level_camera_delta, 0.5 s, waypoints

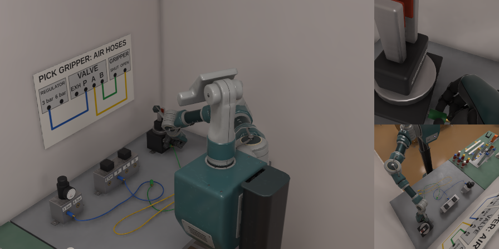R -77 1194 1879, -40 91 11, 64 19 74, 0, tips 14 37 105, 18 59 108, 7 45 64, -10 43 57, -22 42 52. Base. Camera 1224, 0 50 87, 100 0 0

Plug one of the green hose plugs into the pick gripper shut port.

R487497505501502501501t508524483i506475481m500500499r500500499l501500500
